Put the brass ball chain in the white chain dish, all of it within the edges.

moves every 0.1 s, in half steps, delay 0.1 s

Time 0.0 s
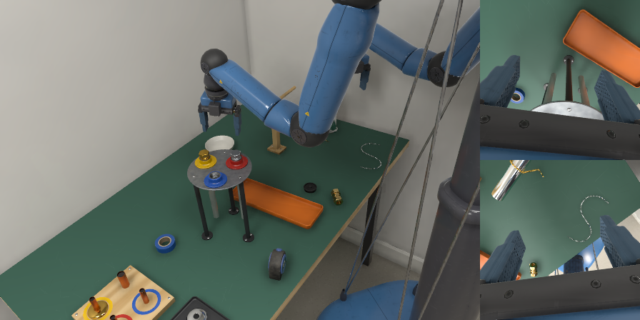C537 R579676567495600503596504527094e628631501 L469669509495599509596507473094e529638455

hold
R504500498502500501500 L506502502499502502500
R511498496504502501500 L512504507500506503496
R524496491506506502500 L526508515500512507500
R539496485512508504500 L542512521497518510491
R556496479516510505500 L560518530496528515500
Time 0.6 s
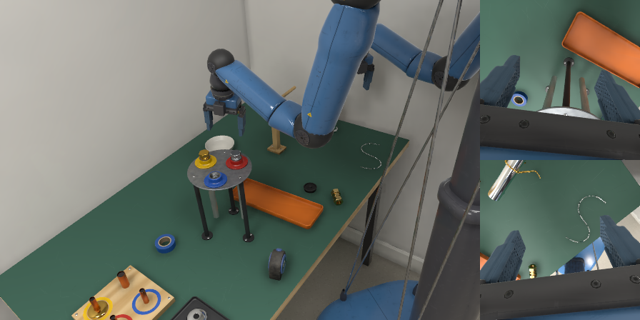C537 R584676565493599509597504523094e633634496 L474671513491599508593512465094e533639454

R568494473520512507500 L577524541496538519485
R576492470523514510500 L585528547495544524500
R579492469524514508500 L588530549495548526495
R577492471524516508500 L590530550495550526500
R576492470524516508500 L590530553494550528494
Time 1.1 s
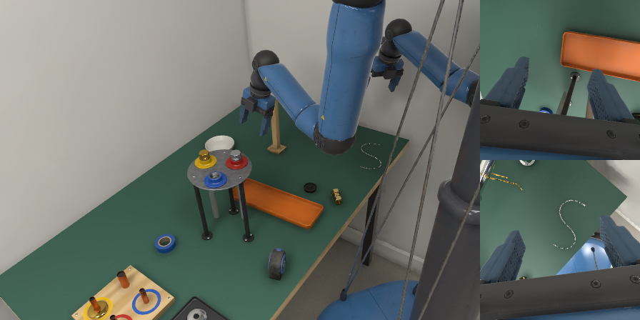C537 R605674557488594531599509511094e649641472 L498679526472595511565527429074e545641447

R577490471524516508500 L589530555494552528500
R577490471524514508500 L590530553494554528495
R577492471524514508500 L592530554494554528500
R577492471524516508500 L592528554494554528494
R569492472522514507500 L591528556494556528500
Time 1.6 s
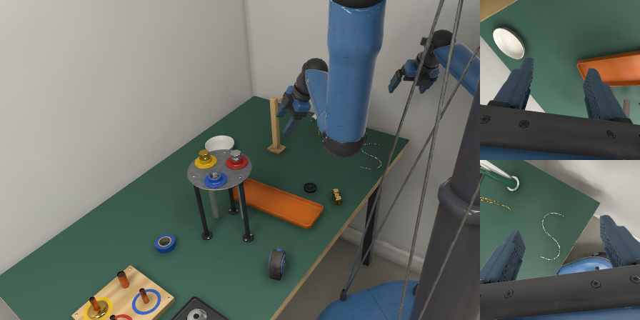C537 R627671549486583553599516500094e661638444 L523687541455586524512533406057e549641447

R557492478518510506500 L592528557492554527494
R541494486512508504500 L592530557492552527500
R524496491507506500500 L594530558495552526495
R512500497504502501500 L595530557493550525500
R506500499 L595528557493548525495
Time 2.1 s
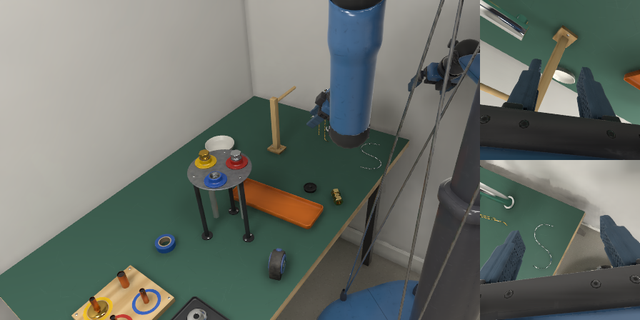C537 R636670545487577563598520495094e660633430 L549696556450575543457522412046e554639456

L591530559495548524500
L585532557495546524500
L560532550494542521500
L526530542494536518500
L501524531496528512500
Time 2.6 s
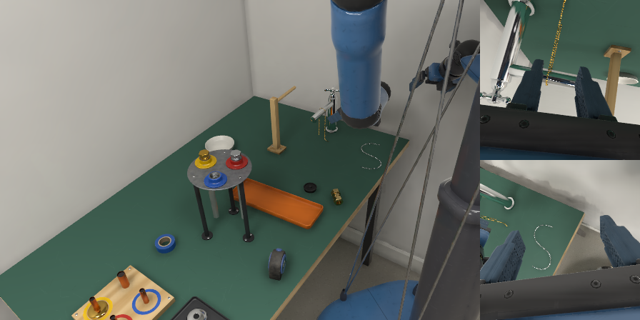C537 R637670545487577563598520496094e660633430 L568704571455567559422503437041e563635469

L493514520498518506500
L493508510499508504500
hold
hold
L500500500500500500497
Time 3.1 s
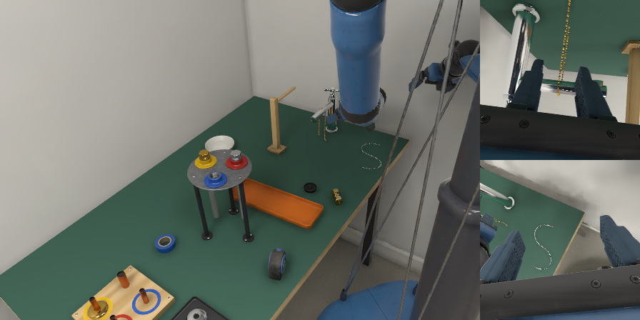C537 R637670545487577563598520496094e660633430 L567707573457566562417500444041e563634471

L496504505
L493508510
L486514515
L480522523501500498490
L479526524
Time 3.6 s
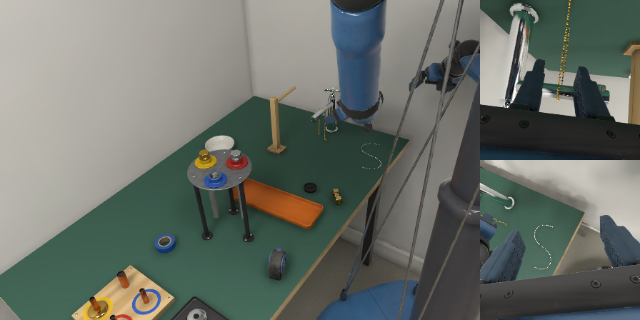C537 R637670545487577563598520496094e660633430 L564710577458565563417500444028e563632476

L482524524
L486518519
L492510511
hold
L498500499500500500497
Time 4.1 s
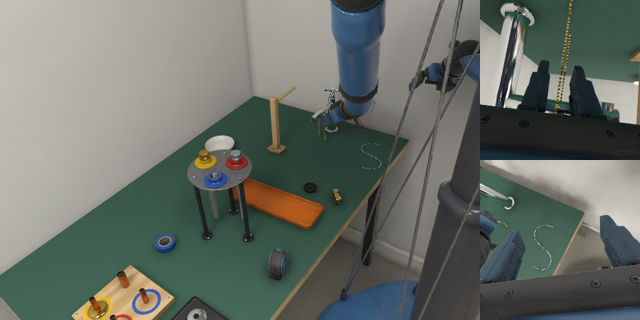C537 R637670545487577563598520496094e660633430 L561714581458566563417500444028e565627484

L500500500500500500472
L500500500
hold
hold
hold
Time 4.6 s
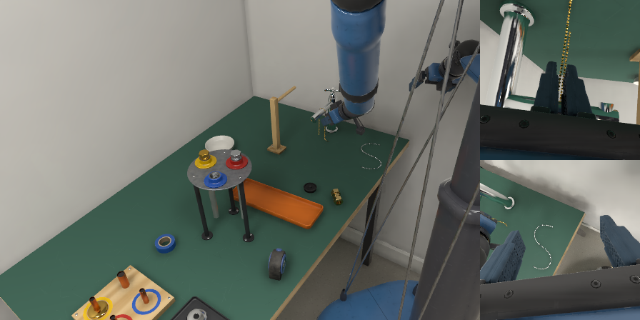C537 R637670545487577563598520496094e660633430 L561715581458566563417500444002e565627485

hold
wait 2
L502496497
L506492492
L510482487
L512470481
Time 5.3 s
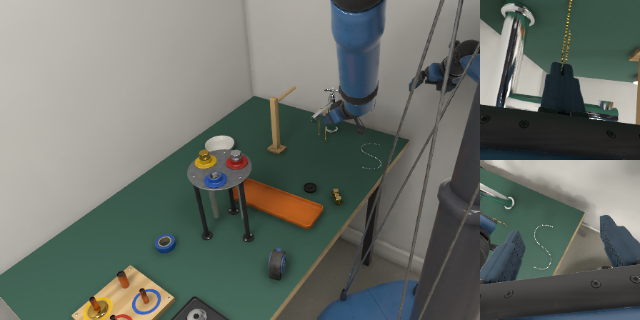C537 R637670545487577563598520496094e660633430 L562713580458566563417500444002e564630480

L510454480
L506440485
L498426493
L487418498
L471418498
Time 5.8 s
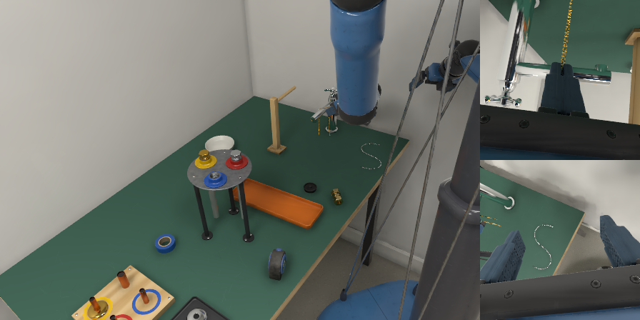C537 R637670545487577563598520496094e660633430 L563697576458566563417501444002e559636467

R500500500 L456426495
L444440481502500501500
L437454465
L429472448
L423486439
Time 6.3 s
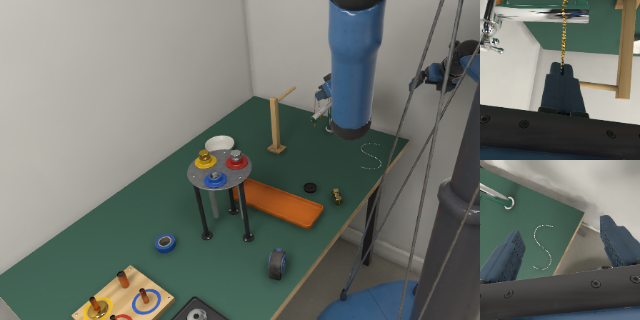C537 R637670545487577563598520496094e660633430 L550680570459565563417501445002e552640454

L417496440503500502500
L415502446
L411504455
L405504466500498503500
L401504478
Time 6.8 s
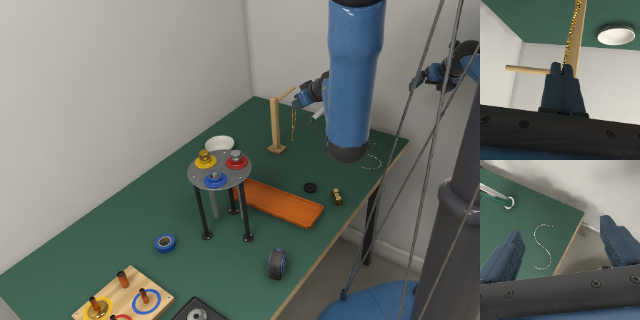C537 R637670545487577563598520496094e660633430 L526680555458564564417501445002e549641437

L400502490502500501500
L400502500
L399504511
L400504522
L403502532500500503500
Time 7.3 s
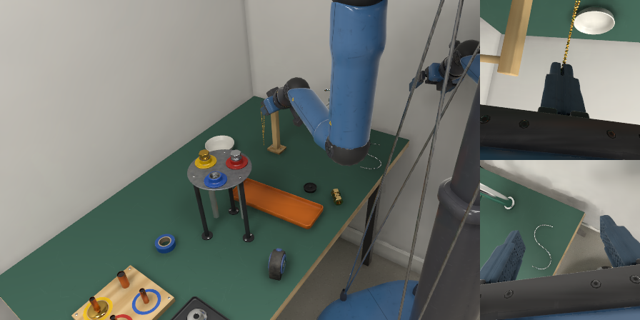C537 R637670545487577563598520496094e660633430 L498681555458563565417501445002e547641443

L407504543
L413504552
L418502558
L421502561500500500500
L430502560502500501500
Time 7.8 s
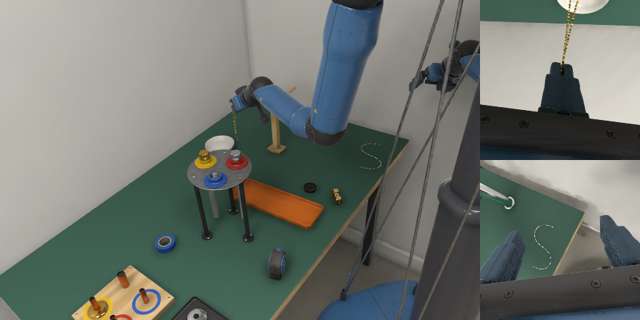C537 R637670545487577563598520496094e660633430 L473682568457563565417500445002e535637463

L441502555
L456502545
L469500534
L480500523
L490498513
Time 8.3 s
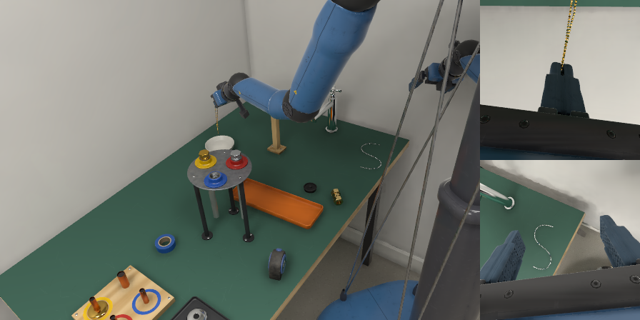C537 R637670545487577563598520496094e660633430 L459683581457562566417500445002e525630476

L496498505
hold
hold
hold
hold
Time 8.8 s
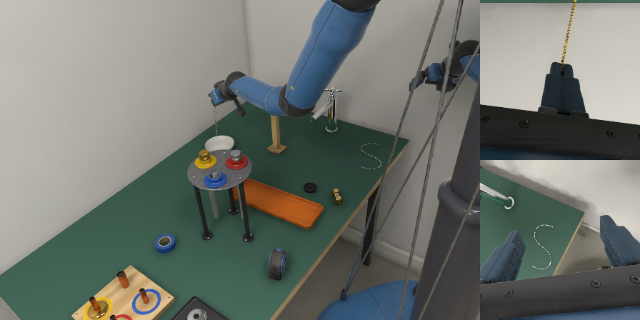C537 R637670545487577563598520496094e660633430 L458683582457562565417500445002e525629477

hold
hold
hold
hold
L500500500
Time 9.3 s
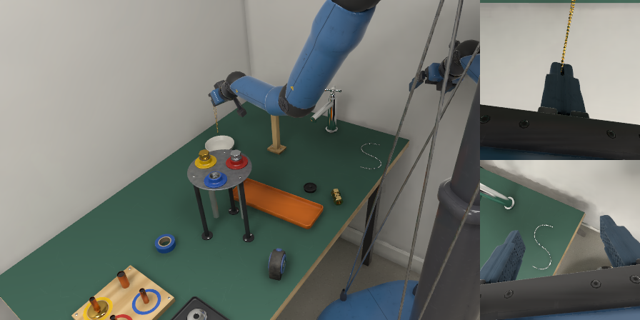C537 R637670545487577563598520496094e660633430 L458683582457562565417500445002e525629477

hold
hold
hold
hold
hold
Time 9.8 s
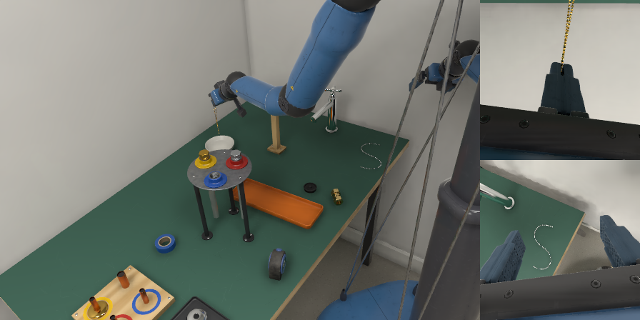C537 R637670545487577563598520496094e660633430 L458683582457562565417500445002e524629477

hold
R500506500e502506501 L500506500e500506500
R500518500e502518501 L500516500e500518500
R500528500e502530501 L500528500e501530498
R500536500e502538501 L500536500e500538500
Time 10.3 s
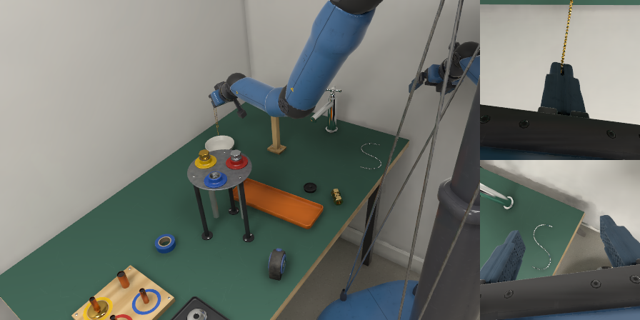C537 R637673545487577563598520496094e660637430 L458686582457562565417500445002e524633477

R500544500e503540500 L500546500e500540500
R500550500e501540498 L500550500e499540502
R501550498e501540498 L500548500e499540502
R501542498e501540498 L500542500e500540500
R500538500e502540501 L500538500e500540500
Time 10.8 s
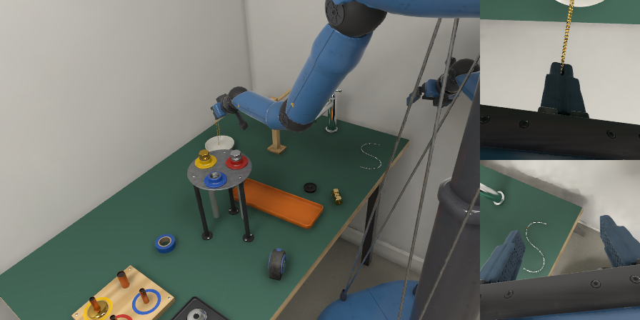C537 R637686545487577563598520496094e660648430 L458699582457562565417500445002e524644477

R500536500e502540501 L500536500e501540498
R500538500e502540501 L500538500e501540498
R500540500e502540501 L500540500e500540500
R500540500e502540501 L500540500e500540500
R500540500e502540501 L500540500e500540500
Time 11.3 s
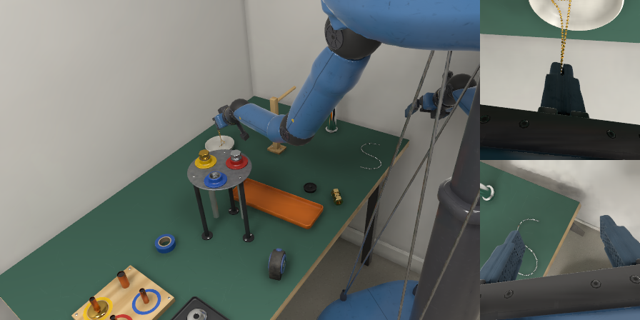C537 R637697545487577563598520495094e660659430 L458710582457562565417500445002e524655477

R500540500e502540501 L500540500e501540498
R500538500e502540501 L500538500e501542498
R500538500e502542501 L500538500e501542498
R500540500e502542501 L501540498e501542498
R500540500e502540501 L501540498e501542498
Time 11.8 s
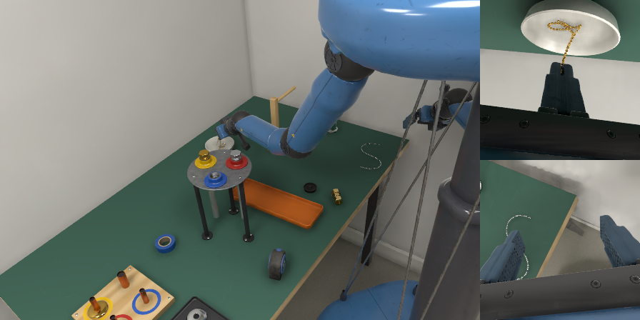C537 R637708545487577563598520496094e660671430 L458721582457562566417500445002e524667477

R501538498e500540500 L500538500e500540500
R501534498e502540501 L500534500e501540498
R500526500e502540501 L500524500e502540497
R500514500e500524503 L500514500e501526498
L500504500
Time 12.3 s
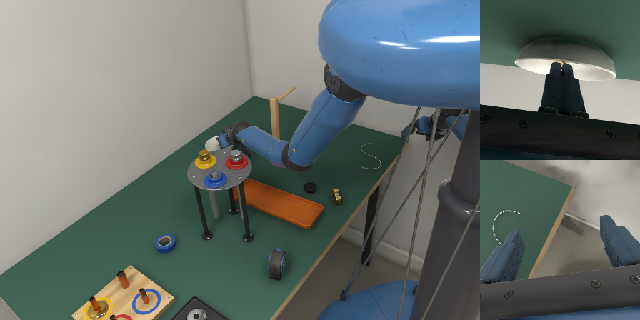C537 R637717545487577563598520496094e660681430 L458730582457562565417500445002e525677477

hold
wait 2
L500500500500500500528
R500500500
hold
hold
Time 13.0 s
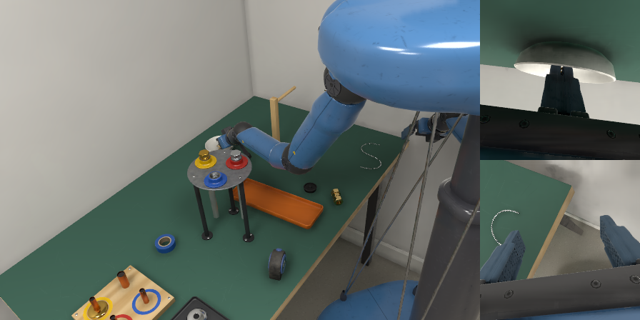C537 R637717545487577563598520496094e660681430 L458730582457562565417500445002e524677477

hold
hold
hold
L502492497
L505482494500500500505
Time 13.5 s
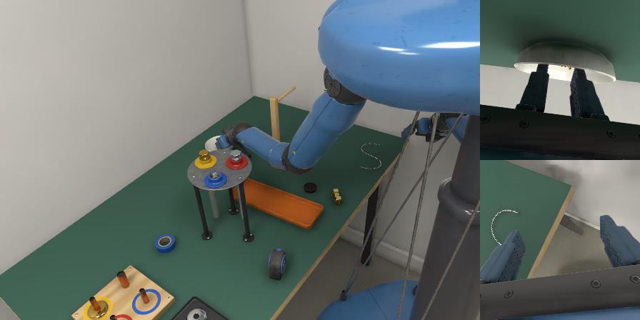C537 R637717545487577563598520496094e660681430 L458730582457562565417500445030e525677477

L508466486
L513450480500500500515
L519434472
L525428464500500500523
L525434464
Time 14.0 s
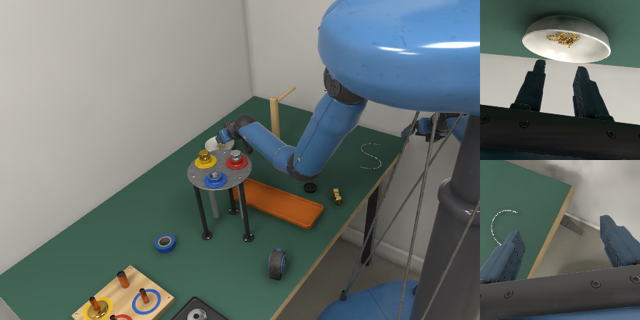C537 R637717545487577563598520496094e660681430 L462717576457562565417500445051e530682468

L521446468500500500503
L514462478
L510478487
L504490495
hold
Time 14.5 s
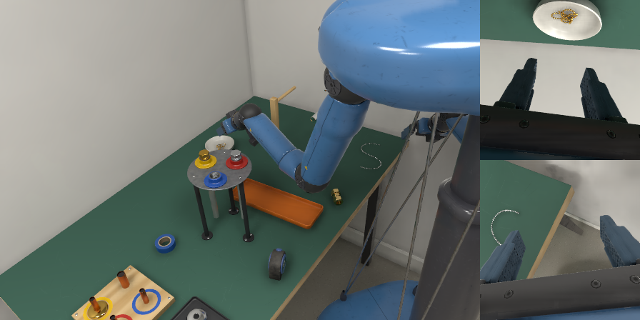C537 R637717545487577563598520496094e660681430 L466706569457562565417500445056e533684464

L500498500
hold
hold
hold
hold
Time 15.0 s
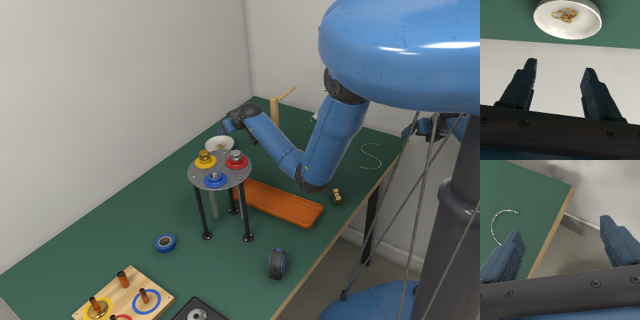C537 R637717545487577563598520496094e660681430 L466705569457562565417500445056e533684464

hold
hold
hold
hold
hold
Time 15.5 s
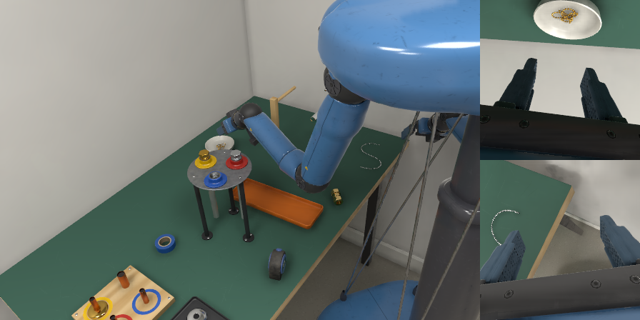C537 R637717545487577563598520496094e660681430 L466705569457562565417500445056e533684464

done
